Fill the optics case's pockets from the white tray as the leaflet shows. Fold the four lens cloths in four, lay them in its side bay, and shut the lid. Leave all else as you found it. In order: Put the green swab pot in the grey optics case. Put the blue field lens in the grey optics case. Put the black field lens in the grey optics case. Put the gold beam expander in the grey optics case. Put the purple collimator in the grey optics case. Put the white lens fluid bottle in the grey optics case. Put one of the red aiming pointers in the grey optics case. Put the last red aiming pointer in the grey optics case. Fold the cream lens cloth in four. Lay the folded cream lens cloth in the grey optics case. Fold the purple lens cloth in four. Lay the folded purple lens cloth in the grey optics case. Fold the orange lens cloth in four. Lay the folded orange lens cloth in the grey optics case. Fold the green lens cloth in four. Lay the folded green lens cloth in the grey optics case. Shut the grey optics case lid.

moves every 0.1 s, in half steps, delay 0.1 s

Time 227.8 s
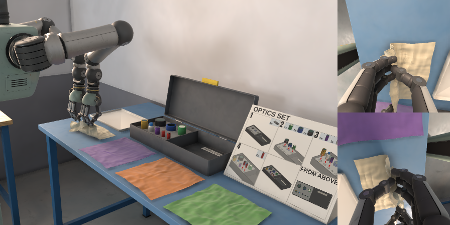C519 R411645651489599492421486440000t500494643i523503644m500511647r477504644e452536603 L387649679490599493580512559000t500502642i523498644m500490648r477499645e340539716

R523514517493500508500 L518508514493500508500
R523514520493500508500 L518508514495500509500
R522516518493500508500 L518510514495500509500
R522518518493500508500 L517512512493500508500e531508481
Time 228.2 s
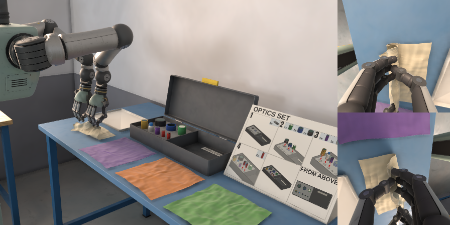C519 R415648655483598487422479441000t500494643i523503644m500511647r477504644e452538605 L390651682484598488579520558000t500502642i523498644m500490648r477499645e343541715

R521520517496500508500 L516514511492500509500t500500501i500498502m500507498r500498501
R520522513495500509500 L516512511493500511500t500503501i500496502m500505498r500496501
R517522512493500508500 L514514512495500509500
R515524513493500508500 L513518510493500508500i500499501r500498501
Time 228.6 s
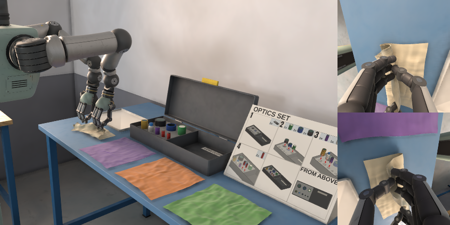C519 R420654659476595482424470443000t500494643i523503644m500511647r477504644e449544609 L395655685476595482577530557000t500505643i523495646m500491648r477496645e351544710

R513520510495500506500 L511514507495500506500
R508514507498500504500 L507508502498500504500t500496498i500502499m500506497r500502499
L503502500t500491497i500504498m500509497r500505498
R500500497500500500500 L499500498500500500500t500491496i500504498m500509497
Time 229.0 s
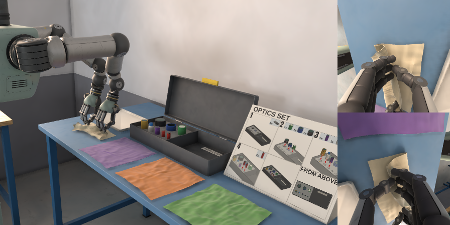C519 R422657661473594480425466443000t500494643i523503644m500511647r477504644e447548612 L397657686473594479575534556000t500505643i523496646m500491647r477496645e354546708

hold
Lt500493497
L499498498m500510496
hold
R498498497
hold
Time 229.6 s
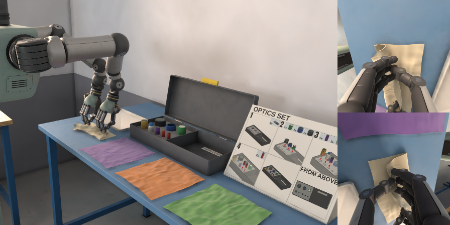C519 R423657661473594480425466443000t500494643i523503644m500511647r477504644e447548612 L396657686473594479575534556000t500502643i523499644m500490648r477500644e354547708

hold
hold
L503502508
L508506517
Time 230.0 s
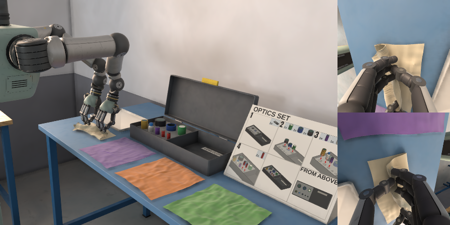C519 R422657661473594480425466443000t500494643i523503644m500511647r477504644e447548612 L397657687473594479575534556000t500502643i523499644m500490648r477500644e354547708

L510512523
R498498497 L510516523
R492490493502500499500 L509516518
R487482487504500495500 L507514515t500499499i500498501m500507497r500498501
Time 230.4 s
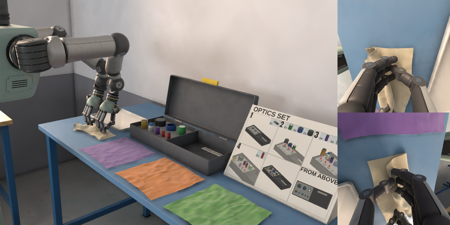C519 R422657661473594480425466443000t500494643i523503644m500511647r477504644e448547611 L399661692473594479575534556000t500502643i523499644m500490648r477500644e357549706

R483474481507500492500 L503510510t500502501i500496502m500505498r500496502
R477466477507500492500 L500506503
R473466475505500491500 L499504498t500501500i500499501m500506498r500498501
R472470476505502491500 Lt500496498i500502499m500509497r500502499
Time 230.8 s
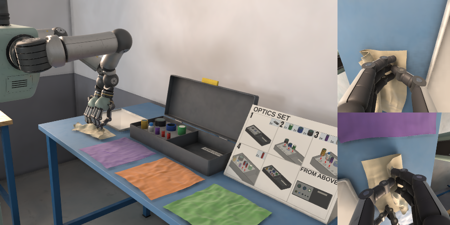C519 R418651657478596484423473442000t500494643i523503644m500511647r477504644e451543607 L400662693473594479575534556000t500502643i523496646m500490648r477497646e357550705

R472478476508502491500 Lt500493497i500504498m500511496r500504498
R472484474508500491500
R470490470507500489500
R467496470509500488500
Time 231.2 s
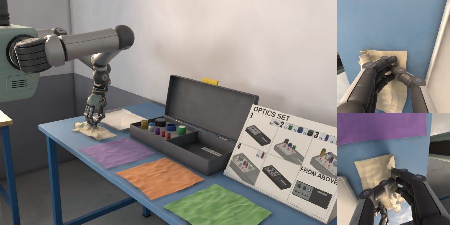C519 R412647652486598490421482441000t500494643i523503644m500511647r477504644e453539603 L400662694473594479575534556000t500501642i523499644m500490648r477499644e358551705

R466502468509500488500 Li500501500
R466506468509500488500
R464510467509500488500e490500513
R466514468509500488500
